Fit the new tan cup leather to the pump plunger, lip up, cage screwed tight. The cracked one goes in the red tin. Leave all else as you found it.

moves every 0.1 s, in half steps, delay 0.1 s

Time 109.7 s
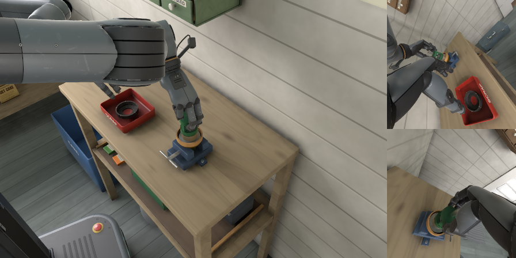C547 R492664405500600500546500411043t517516624i526576624m506576625r486543557e478574348 L430659436522594526425500566087t517505624i528402625m506402624r487460566e323610477

Rt501511499i500495500m500495499
Rt500503500i500498500m500499500
R498498498500498500500t500499500i500501500m500501500
R500500498500492500500t500499500i500501500m500502500
R500500500500482500500t500498500i500502500m500502500
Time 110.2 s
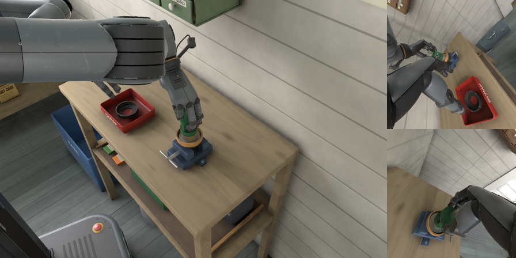C547 R492664404500600500548500412046t517514624i526577625m506576625r486543557e478574347 L430659436522594526425500566087t517505624i528402625m506402624r487460566e323610477

R500500500500454500500t500498500i500503500m500503500
R500500500500424500500t500497500i500503500m500503500
R500498498500402500500t500498500m500503500r500499502e511458457
R500498500502392500500t500499500r500499505
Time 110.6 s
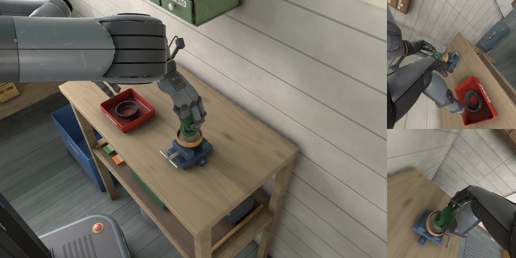C547 R492664405500600500579500439051t517512624i527580625m506580625r486542557e479568341 L430659436522594526425500566087t517505624i528402625m506402624r487460566e323610477

R498500500502388500500t500501500i500501500r500498506e506452434
R498500500500388500500r500498506
R500498500500388500500r500499505e496462433
R500500500502388502500
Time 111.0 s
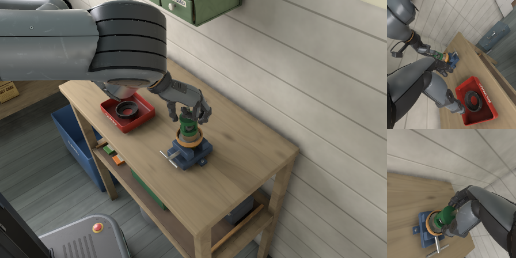C547 R492664405500600499599500517052t517512624i527580625m506581625r487540564e480559328 L430659436522594526425500566087t517505624i528402625m506402624r487460566e323610477

R500500500502388502500r500500502e489484424
R500498498502388500500
R502500498502388500500r500500501
R502500498502388502500
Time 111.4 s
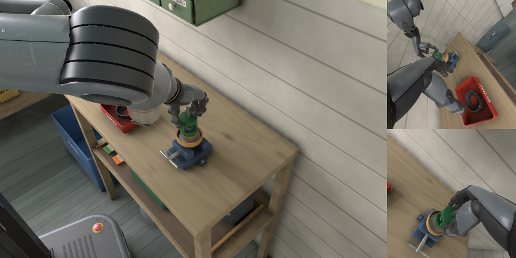C547 R492664405501600500553500584052t517512624i527581625m506581625r487540566e478556316 L430659436522594526425500566087t517505624i528402625m506402624r487460566e323610477

R502500500500388502500
R504500500500388500500e507518525
R504500500500388502500
R502500498500390502500
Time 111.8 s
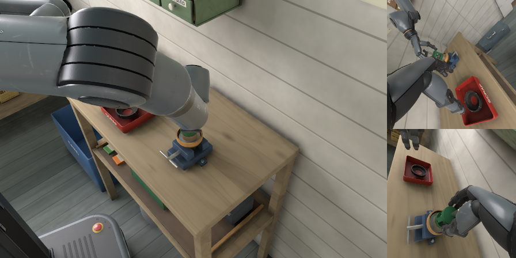C547 R492664404501600500473501596052t517512624i527581625m506581625r487540567e479559321 L430659436522594526425500566087t517505624i528402625m506402624r487460566e323609477

R502498502500390502500
R501498504500388502500
R501498504498388502500
R501498504498388500500
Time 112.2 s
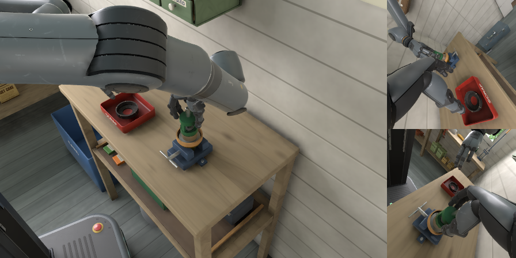C547 R492664404500600501411500545052t517512624i527581625m506581625r487540567e480565339 L430659436522594526425500566087t517505624i528402625m506402624r487460566e323609477

R501498504500388500500
R500498504500396500500
R500498504498436500500
R501498504498476500500
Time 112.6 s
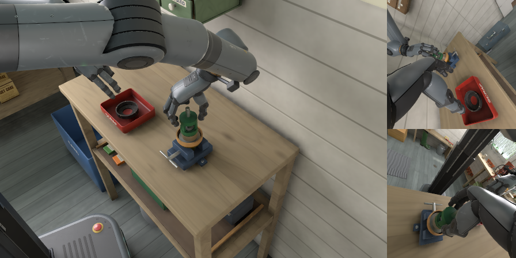C547 R492664404500600501405500470052t517512624i527581625m506581625r487540567e476569355 L430659437522594526425500566087t517505624i528402625m506402624r487460566e323610477

hold
hold
R500500500500502500500t500503500i500497500m500497500
R498500502500504500500t500505500i500495500m500495500
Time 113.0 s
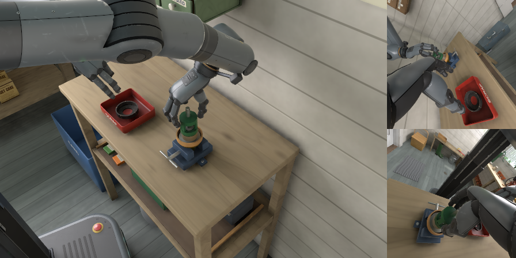C547 R492664404500600500406500466052t517512624i527581625m506581625r487540567e476569356 L430659436522594526425500566087t517505624i528402625m506402624r487460566e323609477

R498498502500508500500t500505500m500495500
R500498502500516500500t500501500i500499500m500499500
R500500500500546500500t500508499i500497500m500498499r500500499
R500500500500578500500t501518497i499492499m500493498r500500497
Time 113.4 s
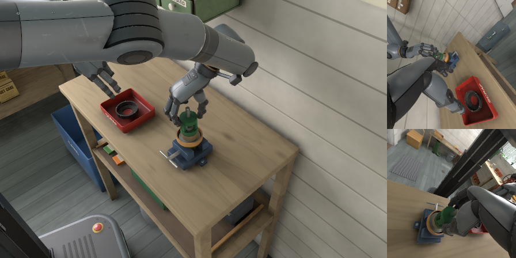C547 R492664405500600500403500476046t517515624i526577625m506577625r487540567e477569353 L430659437522594526425500566087t517505624i528402625m506402624r487460566e323609477

R500500496500598500500t503526494i499488498m500489497
R498500498502608500500t503523495i499489498m500490497r500500497e516474405
R498500498502612500500i499488498m500489498r500500497
R498500498500614500500t504519496i499489498m500490498r500500497
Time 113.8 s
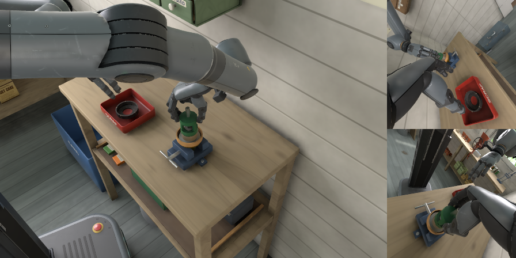C547 R492664405500600500412500547042t515517623i526576625m506576624r487540563e480565334 L430659436522594526425500566087t517505624i528402625m506402624r487460566e323609477

R498500500500614500500t504517497i499490498m500491498r500500497
R498500500502614500500t503515498i499492499m500493499r500500497
R498498498502612498500t503515498m500494499
R498498498500612500500t502514498i499493499r500501498
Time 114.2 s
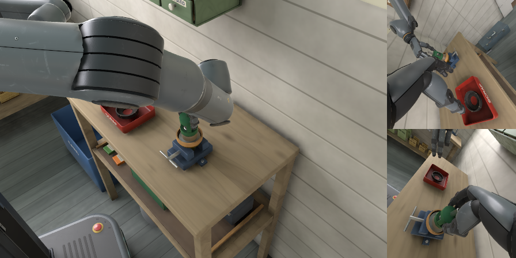C547 R493664405500600500476500597043t516517623i526576625m506575624r487540559e479559317 L430659436522594526425500566087t517505624i528402625m506402624r487460566e323609477

R498500502500614500500t502513498r500501498
R498498502500614500500t502512498m500494498
R498498502500612498500i499494500m500495499r500501499e504506515
R498500500500612498500
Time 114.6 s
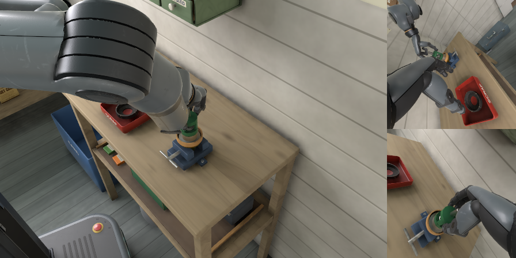C547 R493664405499600500556500583043t516516623i526576625m506575624r487541557e479556319 L430659436522594526425500566087t517505624i528402625m506402624r487460566e323610477

R498498498498612500500i500495499m500496499r500501499e509530543
R498500500498614500500r500501499
R498500502498614500500e505538571
R498498500498612500500e501540573
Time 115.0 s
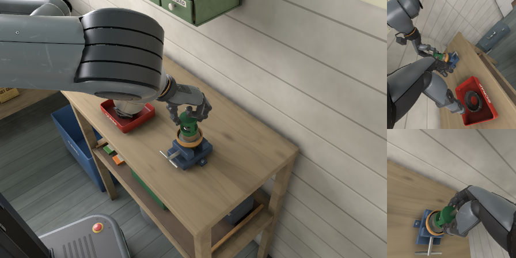C547 R492665404499600501599501515043t517516623i526576625m506575624r486542556e480563329 L430659436522594526425500566087t517505624i528402625m506402624r487460566e323609477

R500498500498612498500t502514498i499493499m500494499e497540574
R500498500498614500500t503515498i499492499
R500498502498614500500
R500498500498604500500e487530557
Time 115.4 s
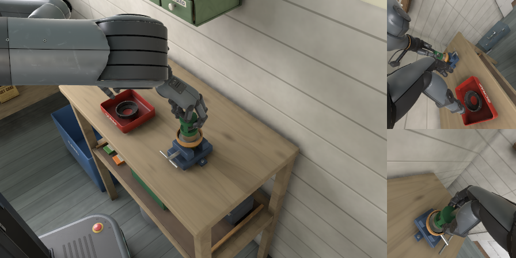C547 R492665404500600501577501437043t517516623i526576625m506575624r486543556e479573343 L430659436522594526425500566087t517505624i528402625m506402624r487460566e323610477

R500498500498566500500
hold
R500498500500504500500t501514498i499493499
hold
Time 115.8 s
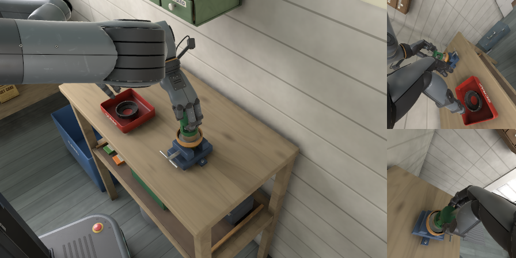C547 R492665404500600500547500412043t517516623i526576625m506575625r486543556e478575347 L430659437522594526425500566087t517505624i528402625m506402624r487460566e323610477

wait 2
R502498500
hold
Rt502513498i499494499m500495498
R502498500
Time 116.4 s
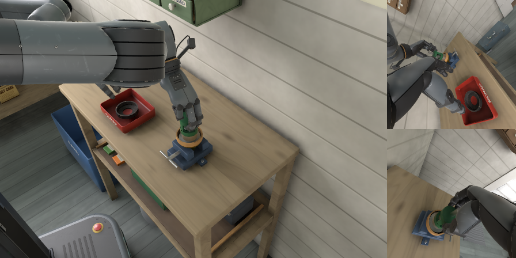C547 R492665404500600500547500412043t517516623i526576625m506575624r486543556e478575347 L430659436522594526425500566087t517505624i528402625m506402624r487460566e323610477

hold
Rm500495499
Rt501507500i500497500m500497500
Rt500499500i500499500m500499500
R502498500500496500500i500501500m500501500
R502498502500490500500t500499500i500502500m500502500
R500498502500470500500t500499500i500503500m500503500
R500500500500438500500t500498500i500503500m500503500e509470479
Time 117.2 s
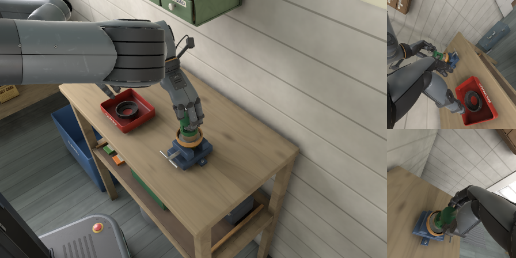C547 R493664405500600500556500417048t517514624i526578625m506578625r486543556e478574346 L430659436522594526425500566087t517505624i528402625m506402624r487460566e323610477

R500500498500412500500m500503500
R498500498500396500500i500502500r500500501
R496500498502390500500r500499505e509458441
R498500498502388500500r500497506
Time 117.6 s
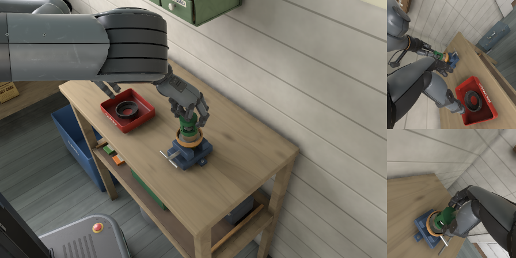C547 R493664405500600500597500475052t517512624i527581625m506580625r487542558e480565337 L430659436522594526425500566087t517505624i528402625m506402624r487460566e323610477

R498500500500388502500r500498507e501458430
R500500500500388500500r500499505e496458431
R500500500502388500500r500500504
R498502498502388502500e488490430
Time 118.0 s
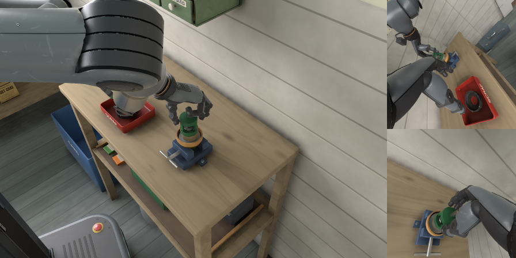C547 R492664405500600500583500555052t517512624i527581625m506581625r487540565e479557323 L430659436522594526425500566087t517505624i528402625m506402624r487460566e323610477

R500500498500388502500
R502500498502388500500r500500501
R504500500502388500500t500501500
R502502498500388502500
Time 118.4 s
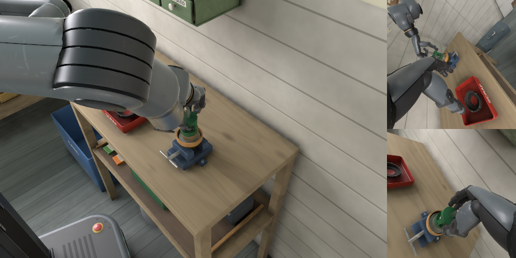C547 R492664405501600500515500599052t517512624i527581625m506581625r487540566e478557316 L430659436522594526425500566087t517505624i528402625m506402624r487460566e323610477

R502500498500388502500e508524533
R502500500500388502500
R502500500500388502500
R504498502500388502500
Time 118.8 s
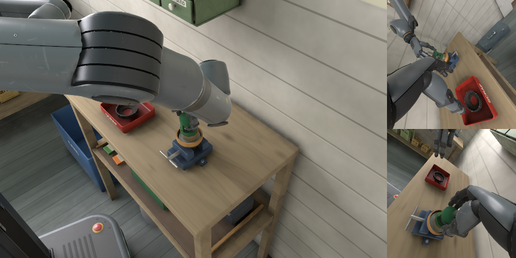C547 R492664404501600500436500577052t517513624i527581625m506581625r487540567e480562327 L430659436522594526425500566087t517505624i528402625m506402624r487460566e323610477

R502500502498390502500e499524605
R500498504498390500500
R499498506500388500500
R500500504500388502500
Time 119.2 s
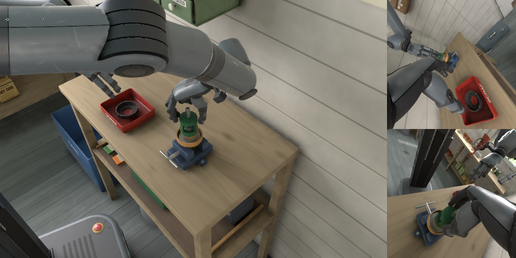C547 R492664404500600501400500505052t517513624i527581625m506581625r487540567e479567347 L430659436522594526425500566087t517505624i528402625m506402624r487460566e323610477

R501498504498414502500
R500498504498458500500
hold
R500500500
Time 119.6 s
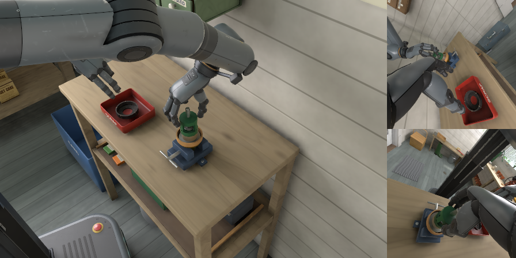C547 R492664405500600500406500466052t517513624i527581625m506581625r487540567e476569357 L430659437522594526425500566087t517505624i528402625m506402624r487460566e323610477

R500500500500500500500
hold
R500500502t500505500i500495500m500495500
R500500502500502500500
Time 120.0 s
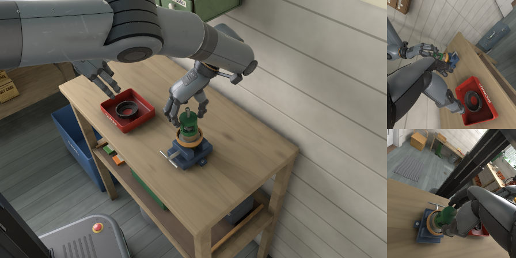C547 R492664405500600500406500466050t517513624i527580625m506580625r487540567e476569357 L430659436522594526425500566087t517505624i528402625m506402624r487460566e323610477

R500500500500506500500t500505500i500495500m500495500
R500500498500510500500t500504500i500498500m500498500
R500500498500530500500t501515498i500493499m500494498r500500498
R500500500500562500500t503525495i499489498m500489497r500500497
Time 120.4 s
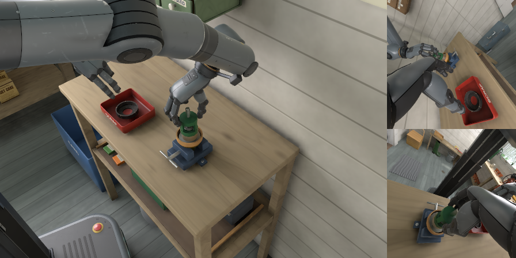C547 R492664405500600500403500477044t516516624i526577625m506576625r487540566e477569354 L430659436522594526425500566087t517505624i528402625m506402624r487460566e323610477

R500500500500590500500i499489498
R498500498502604498500t503523495i499488498m500489497r500500497
R498500498502610498500t503520496i499489498m500490497r500500497
R498500500502612500500t503518497i499491499m500491498
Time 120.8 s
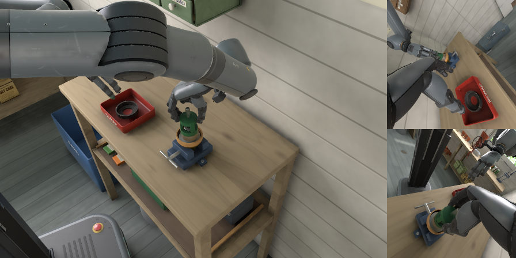C547 R492664405501600500412501548042t516517623i526576625m506576624r487540562e480565336 L430659436522594526425500566087t517505624i528402625m506402624r487460566e323610477

R498500500502612500500t503516497m500492498r500500497
R498500500500612500500t503515498i499492499m500493499
R498500500500612500500t502514498i499493499m500494499r500500497
R498500500502610500500t502513498r500501498
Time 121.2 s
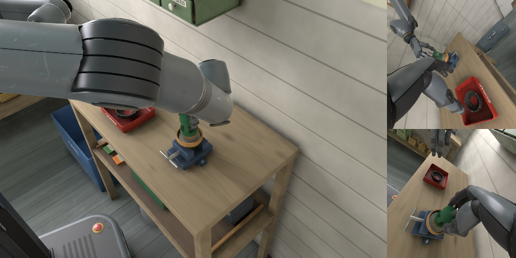C547 R493664405500600499477501597043t516516624i526576625m506575625r487540559e479560319 L430659436522594526425500566087t517505624i528402625m506402624r487460566e323610477

R498500502502610500500i499494499m500495499r500501498
R498500502500612500500t502512498e501468510
R500498504500612498500r500501499e504490519
R500498502498612498500
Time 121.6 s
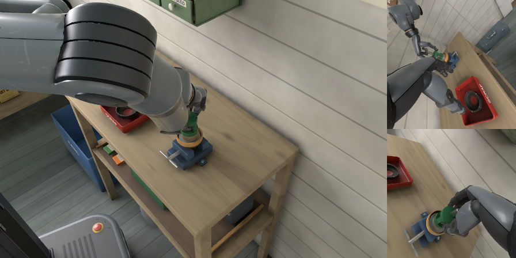C547 R493664405499600501556500583043t516515623i526576625m506575625r487541557e478555318 L430659436522594526425500566087t517505624i528402625m506402624r487460566e323610477

R498500500498612498500t503513499r500501499
R498500500498610498500t503514499r500501499
R500500502498610500500e508538567
R500500502498612500500
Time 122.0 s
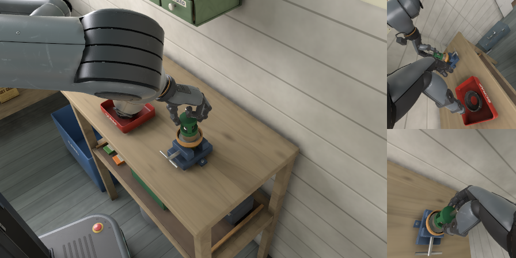C547 R492665404499600501599501514043t517516624i526576625m506575625r486543556e480562328 L430659436522594526425500566087t517505624i528402625m506402624r487460566e323610477

R500500502498612500500e499542574
R502500502498612500500t502512498
R502500502498612500500
R502500502498612500500i500495500m500496499e485546557
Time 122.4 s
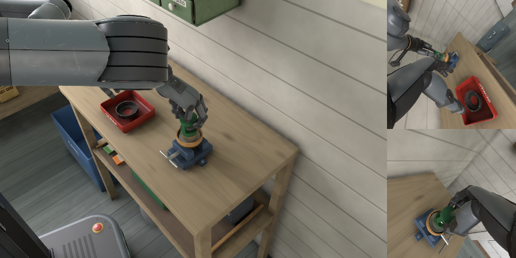C547 R492665404499600501577501436043t517516624i526576624m506575625r486543556e479572341 L430659437522594526425500566087t517505624i528402625m506402624r487460566e323610477

R500500502498586500500e488520551
R500500502498542500500t502513498
hold
hold
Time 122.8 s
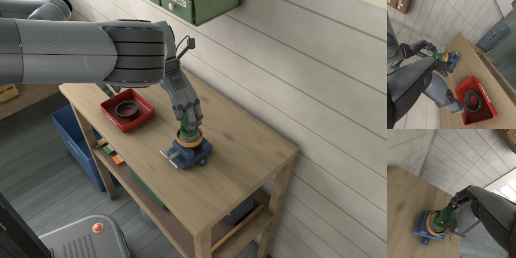C547 R492665405500600500547500412043t517516624i526576625m506575625r486543556e477575347 L430659437522594526425500566087t517505624i528402625m506402624r487460566e323609477

Rt501509499i500496499m500497499
R502500500500498500500t500503500i500499500m500499500
R502500500500494500500t500499500i500501500m500501500
R502500500500484500500t500499500i500502500
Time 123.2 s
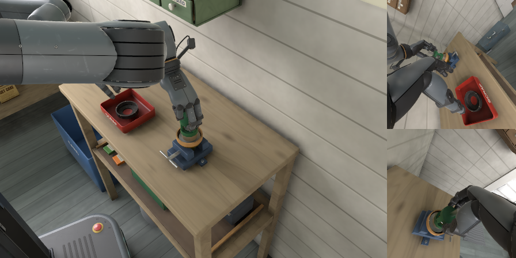C547 R492665405500600500548500413045t516515624i526577625m506576625r486543556e477575347 L430659436522594526425500566087t517505624i528402625m506402624r487460566e323609477

R500500500500456500500t500498500i500502500m500502500
R500500500500428500500t500498500i500503500m500503500e510472469
R500498500502410500500t500497500i500503500m500504500
R500498500500400500500t500498500r500499502e510456449
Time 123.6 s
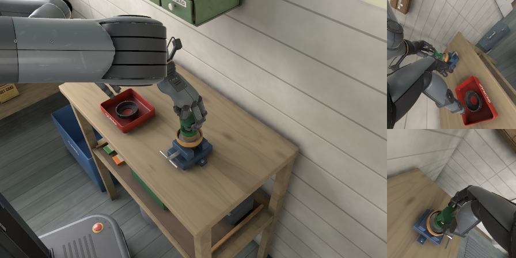C547 R493665405500600500583500444051t516512624i527580625m506579625r486543556e479570341 L430659436522594526425500566087t517505624i528402625m506402624r487460566e323610477

R498500500500396500500t500499500r500499505
R498500500500396500500r500498506e503454440
R498500498502396500500t500501500r500498506
R500500500502396500500r500499505e496464435
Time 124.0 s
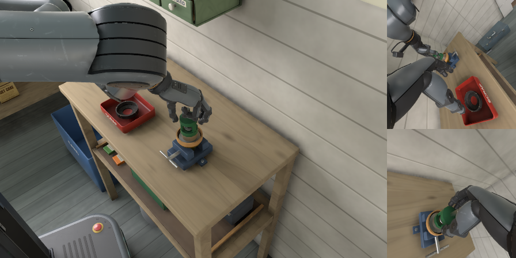C547 R492664405500600500598500518053t516512624i527581625m506581625r487541562e480561329 L430659436522594526425500566087t517505624i528402625m506402624r487460566e323609477

R500502500502396502500r500500504
R502500500500396502500e492474451
R502500498500396500500
R502500500502396500500r500500501
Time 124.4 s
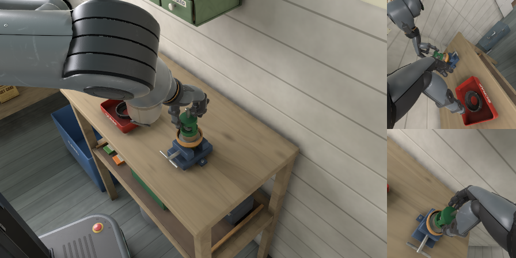C547 R492664405501600499557500582052t517512624i527581625m506581625r487541566e479555319 L430659436522594526425500566087t517505624i528402625m506402624r487460566e323609477

R500500498502396502500
R502500498500396502500
R504500499500396502500
R504500500500396502500
